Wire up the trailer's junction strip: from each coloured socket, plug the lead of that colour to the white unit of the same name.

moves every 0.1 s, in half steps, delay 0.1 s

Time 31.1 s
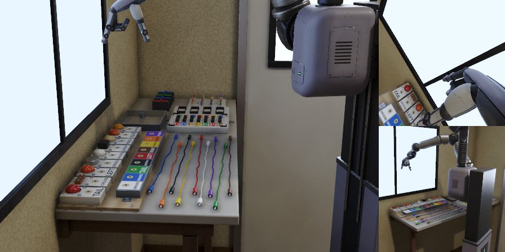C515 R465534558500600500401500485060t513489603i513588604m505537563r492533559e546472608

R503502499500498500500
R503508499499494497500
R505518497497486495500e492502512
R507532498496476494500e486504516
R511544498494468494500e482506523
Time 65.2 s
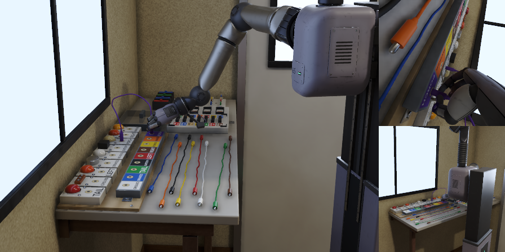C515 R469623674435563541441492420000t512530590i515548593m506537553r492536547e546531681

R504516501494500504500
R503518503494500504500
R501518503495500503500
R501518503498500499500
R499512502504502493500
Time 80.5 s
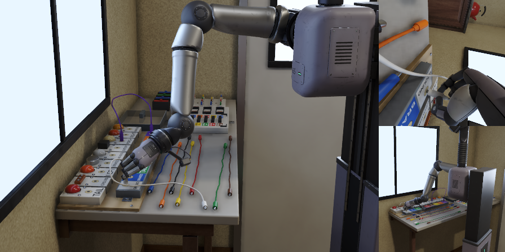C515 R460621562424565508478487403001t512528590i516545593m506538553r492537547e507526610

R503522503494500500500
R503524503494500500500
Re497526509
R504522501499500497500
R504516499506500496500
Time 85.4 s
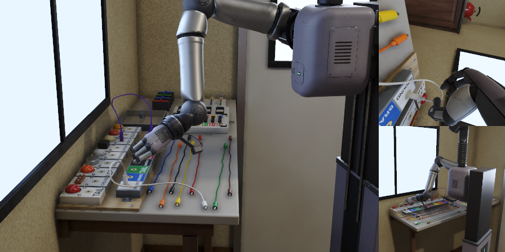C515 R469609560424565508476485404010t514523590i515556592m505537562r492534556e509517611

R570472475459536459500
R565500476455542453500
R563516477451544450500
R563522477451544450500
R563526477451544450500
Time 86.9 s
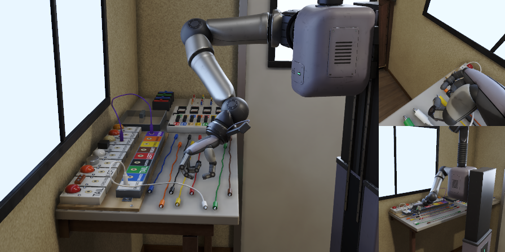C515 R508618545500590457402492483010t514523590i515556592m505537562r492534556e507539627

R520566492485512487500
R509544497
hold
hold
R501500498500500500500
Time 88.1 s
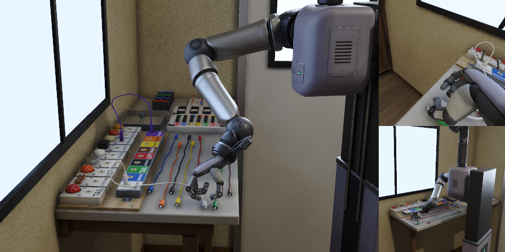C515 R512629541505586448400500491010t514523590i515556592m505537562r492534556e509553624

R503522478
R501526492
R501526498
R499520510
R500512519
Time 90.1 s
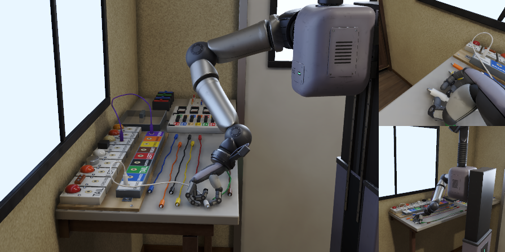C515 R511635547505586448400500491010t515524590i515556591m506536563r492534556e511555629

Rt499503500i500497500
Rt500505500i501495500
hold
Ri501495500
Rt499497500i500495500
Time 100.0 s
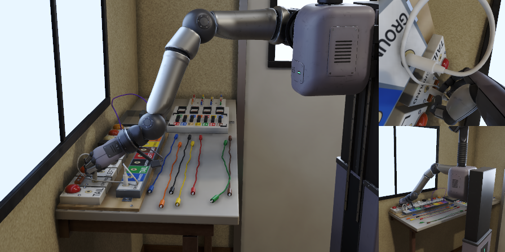C515 R439621570443566549435500424002t515527590i515547591m506536561r492534555e509531600

Rt501508497i502492496m500500497r500500498
Rt500504499i500495498r500500498
Rt500505498i499494497m500500497r500500498
Rt501506497i500493496r500500498
Rt501505498i501494497m500500497r500500498
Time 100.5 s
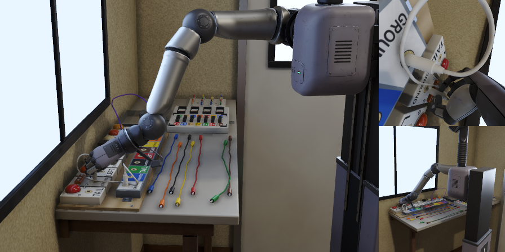C515 R439621570443566549435500424001t515528590i516547592m506536556r492534551e509531600

Rr500500498
Rm500501498r500501498
hold
R503502499503500503500t500509495i501490494m500501500
R505506497504500508500t501514493i502486491r500501499
R507510498502500507500t502516491i503484489
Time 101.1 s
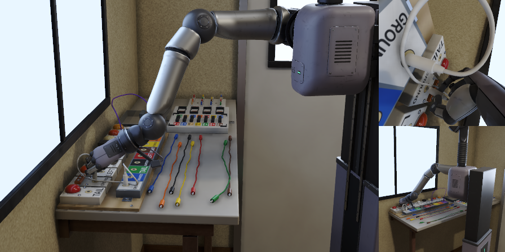C515 R439621570443566549435500424002t515528590i516547592m506537553r492535548e509531600

R506512500496500507500t503518489i503482486
R506514502492500504500t504520487i505480484m500500499r500501499
R506516502492500504500t504522485i505479482
R505518504492500504500t505523484i506478481
R506520502492500504500
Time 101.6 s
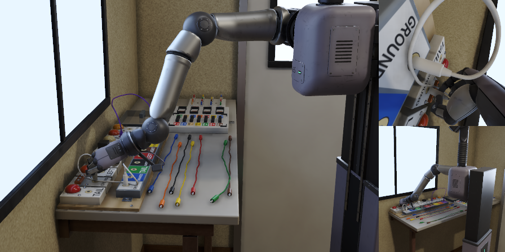C515 R440621570440564548435495424001t514529590i515547592m506538553r492536547e509533600

R505520504492500504500
R505520504494500504500
hold
hold
R504514501504500495500
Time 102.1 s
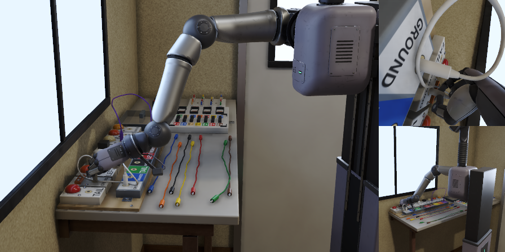C515 R440622570437563545435489425000t513530589i515548592m506538553r492536547e509535601

R503510499510500489500
R501504498513500487500
R501500496511500487500
hold
R503500499504500495500
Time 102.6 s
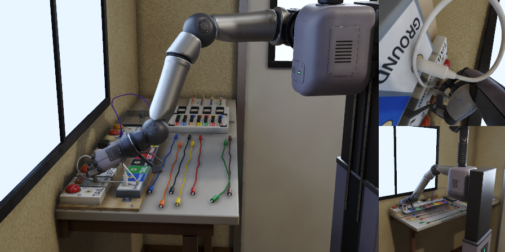C515 R440622569440564549435497424000t513530590i515548592m506538553r492536547e509533600

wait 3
Rt503518489i504482487
Rt501507497i501493497
Rt500499500i500501500
Rt500497500i500502500
Rt500496500i499504500
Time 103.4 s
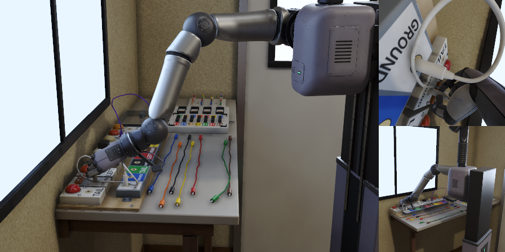C515 R440622569441564549435499424001t513529590i515548592m506538553r492536547e509533599

Rt500495500i499504500
Rt500495500i499507499m500499504r500499504
Rt501497500i500504499m500498506
Rm500499507r500500505
Rt501500501m500500505r500499505
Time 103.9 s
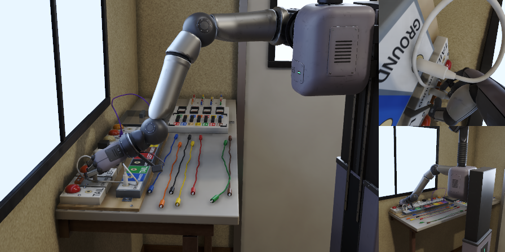C515 R440623569441564549435499424010t513523590i514555592m506536556r492535549e509533599

Rm500501504
Rr500499503
R505494497r500499503
R515476488
R527452477
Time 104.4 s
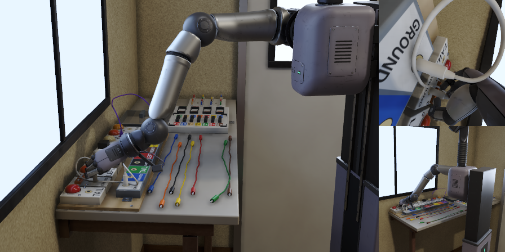C515 R440622569441564549435499424010t514523591i515556592m506537562r492534555e509533599

R536416468e509422497
R546392469501496498500
R563392500498482487500r500500499
R578412539496466475500
R591450579493450464500e515400644
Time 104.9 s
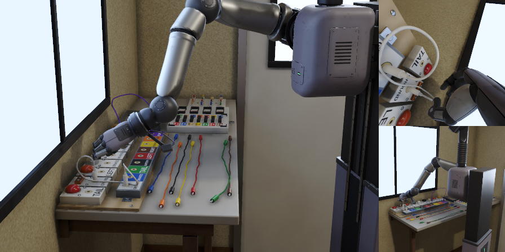C515 R448606565441566546438500421010t514523591i515556592m506537562r492534556e511518600

R598482603492440455500e519432682
R600504616493434451500e527466703
R601514620491432451500
R603518621494430449500
R605520626496430448500
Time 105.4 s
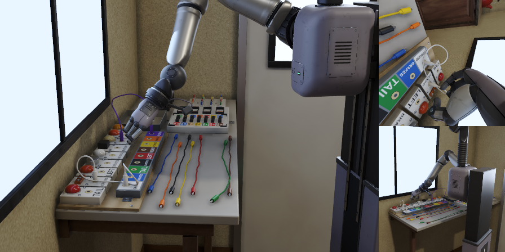C515 R464603582448582524471509405010t514523591i515556592m506537562r492533555e515504632

R608522629501428448500
R611522634505426447500
R612524637512426447500
R611522641518426447500
R613522641525426449500
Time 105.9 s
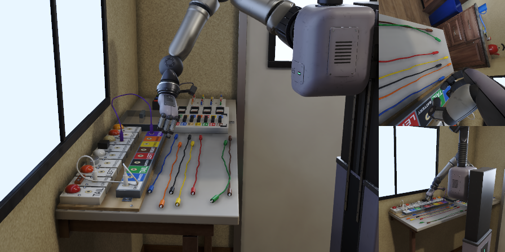C515 R486608609474597504527511404010t514523591i515556592m506537562r492533555e526507658

R611522641529426451500e500490494
R610522636534428455500
R607522633537428458500
R603520627541430461500
R601518625540430463500
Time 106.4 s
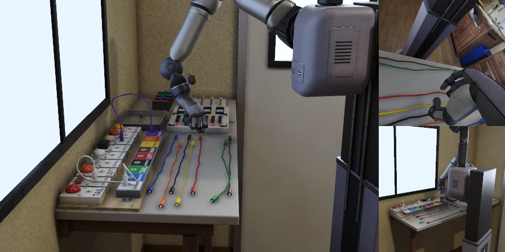C515 R506612633497599515567513427010t514523591i515556592m506537562r492533555e527506659

R598518624540432463500
R598522622540434463500
R591536613537438466500
R579552598531446470500
R555566567522462478500
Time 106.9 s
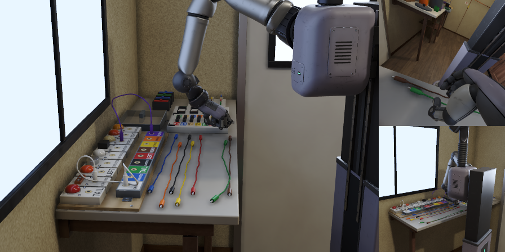C515 R525617657507591541594507467010t514523591i515556592m506537562r492533555e520506649

R531570540513476487500
R516554516
hold
hold
R501502498500500500500
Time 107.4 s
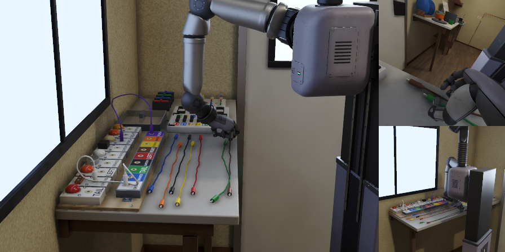C515 R532628667508586551599500485010t514523591i515556592m506537562r492533555e513519644

hold
hold
R501514498
R499528497
R499536497
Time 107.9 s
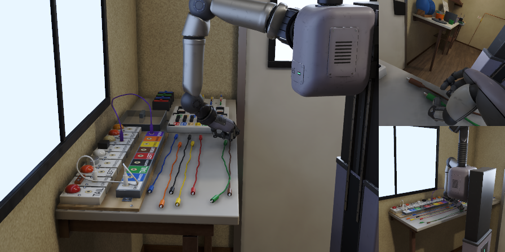C515 R531629666508586551599500485010t514523591i515556592m506537562r492533555e513519644

R501534498
R501526498
R501516498
R501508498
R501504498
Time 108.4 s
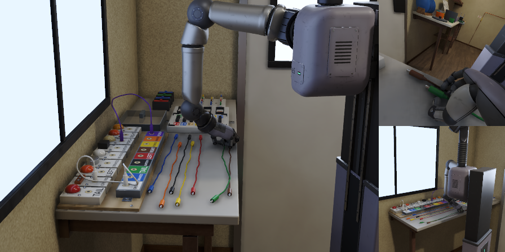C515 R531635666508586551599500485010t514523591i515555591m506537562r492533555e512525644

Ri499500501
hold
hold
Ri499501502r500501501
Rt500503500i499498502
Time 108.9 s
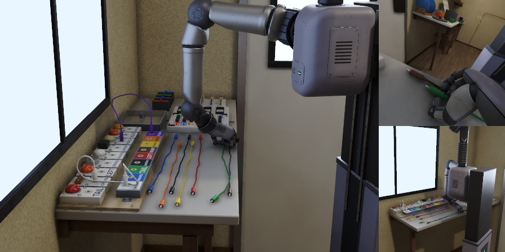C515 R532635666508586551599500485010t514523591i515555591m506537562r492533555e512526644

Rt500505500i500496501
hold
Ri500501500
Ri500501500
Rt500501500
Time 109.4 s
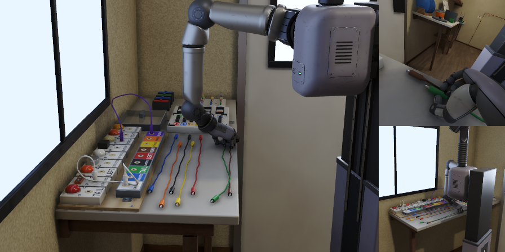C515 R532635666508586551599500485004t514528591i515553591m506537562r492534556e512526644

Rt500497499i500499500r500500499
Rt500501498i500495499m500500499r500500498
Rt501505497i501492498m500500497r500500497
Rt501509496i501490496
Rt500500502i499503502m500500502r500499501
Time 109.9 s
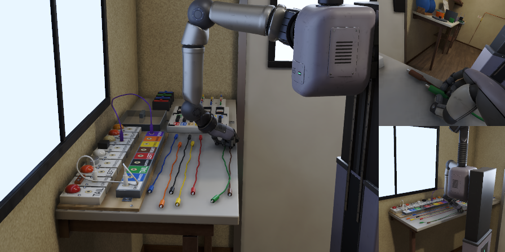C515 R532635666508586551599500485001t515530589i516550590m506537560r492534554e512526644

Rt500501500i500499500m500500502
Rt501505498i501495499m499500500r500500499
Rt501509496i502492497m500500497
R500498500i501491497
R498476499m500500497r500500498
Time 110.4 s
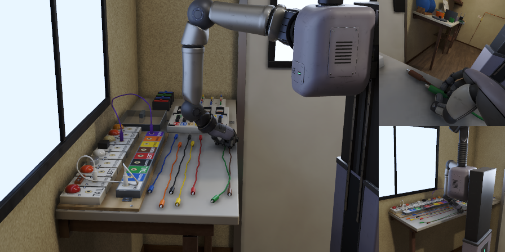C515 R532635666508586551599500485000t515531589i516550590m505537559r492534553e512526644

R498448499m500500497r500500498
R496412494499504504500t501509496i502491496r500500498
R491386484497508508500i502490495m500500497r500500498
R474378464489518520500
R458386444483528532500m500500498r500500498
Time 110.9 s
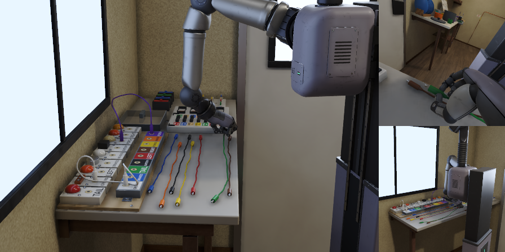C515 R530622665507587550598502483000t515530590i516549591m505537555r492534550e514515644

R441412425475538542500
R430438413473544550500
R425460409469548553500t501510495m500501499r500501498
R422472406469550555500t501508496i502492496
R420478406468550557500t500507496i501493496m500501499
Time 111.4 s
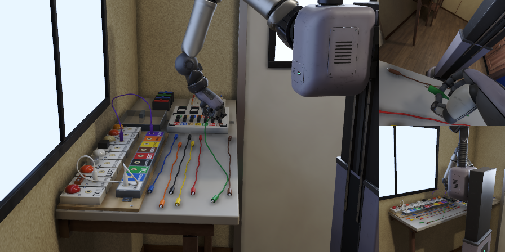C515 R518608650491593534586525456000t515530590i515549591m505537553r492535548e528495651

R421480404468550557500t500508496i501492496r499501499
R423480404468548557500t501509495i501491495
R423480404466548556500t501510495
R423480404466548556500
R423480404466550556500
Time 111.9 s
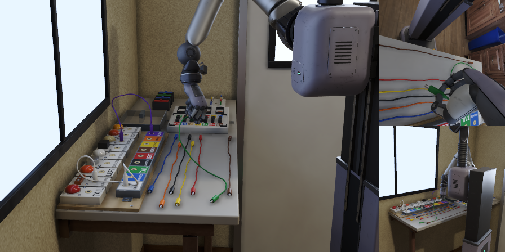C515 R502604631465591522554539425000t514531590i515549591m505538553r491536547e536492657

R423480404468550557500
R424482405468550557500
R424482405468548557500
R424482405468548557500e446526459
R424482405468548557500
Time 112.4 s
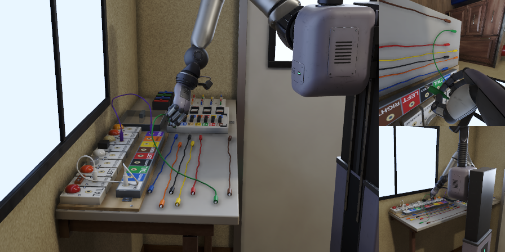C515 R486600613439577519511532406000t514531590i515549591m505538553r491536547e533493654

R424484405468550557500
R423492404468550557500
R422502406468548557500
R431530422473540548500
R443558443479530537500
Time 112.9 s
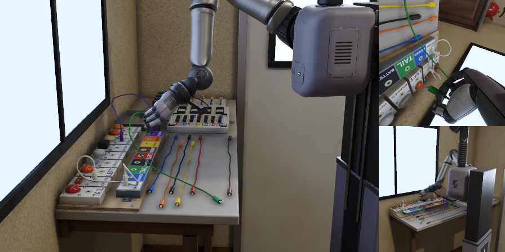C515 R470597595422556528471508405000t514531590i515549591m505538553r491536547e519502643

R463580466488518523500e448614453
R476588483e464604469
R487586496
R491576501
R496554501
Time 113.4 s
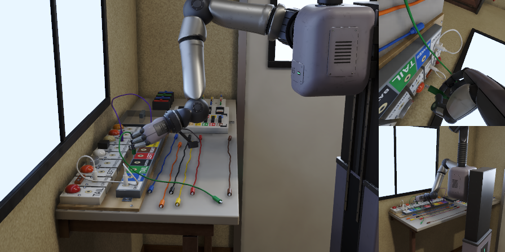C515 R462612590418548533461496408000t514531590i515549591m505538553r491536547e509523633

R498530499500500500500
hold
hold
hold
hold
